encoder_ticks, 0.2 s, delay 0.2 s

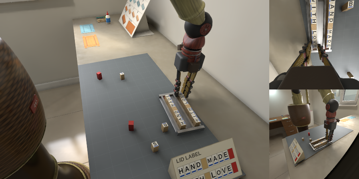R joints -5 57 29 56 0 40 94, 729 65 61, -3 0 -100, -100 -2 3, 25. Torso joints 413. Camera 443 -407 522, 14 75 -65, 98 -20 -2
1989,2695,2378,2681,2050,2501,3115,25,413

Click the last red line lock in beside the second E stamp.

1989,2683,2380,2689,2050,2502,3115,28,413
